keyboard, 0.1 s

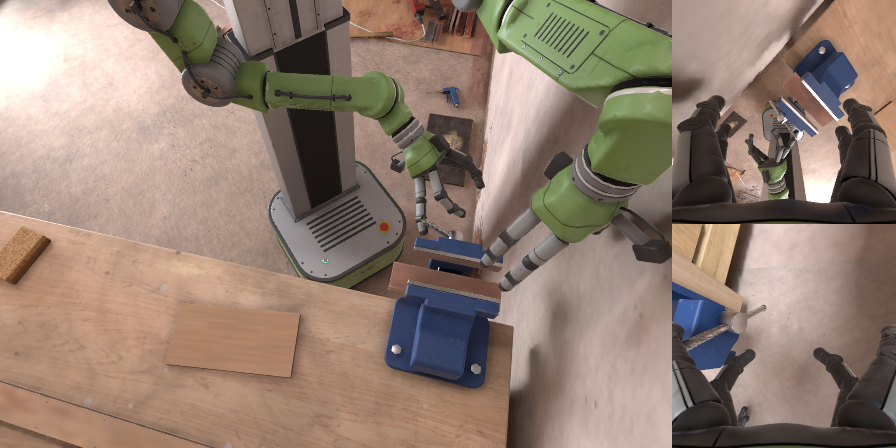R 196 697 413, 62 52 -58, 56 22 80, 126, tips 26 -103 127, 18 103 128, -18 44 147, -18 -44 147. L 234 500 227, 0 100 0, -87 0 -50, 126, tips 18 74 147, 18 -74 147, -18 -74 147, -18 74 147. Camera 760, -6 88 47, 100 7 0

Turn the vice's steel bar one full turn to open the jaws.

R> d4 r6 thumb -5 1 1 L> s1
